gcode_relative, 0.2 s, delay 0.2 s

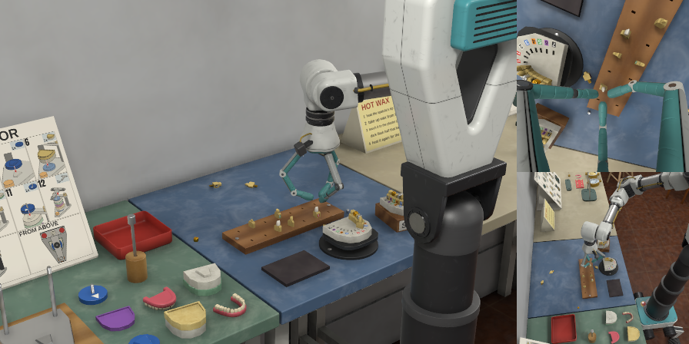R 502 -157 36, 0 0 -100, 99 -14 0, 18, tips 0 -15 167, 13 8 168, -13 7 168. Base. Camera -753 878 869, 74 -52 -42, -58 -82 -1

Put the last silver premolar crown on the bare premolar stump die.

G91 G1 X-0.6 Y-7.0 Z-1.9 A0.0 B0.0 C17.4 S17.7
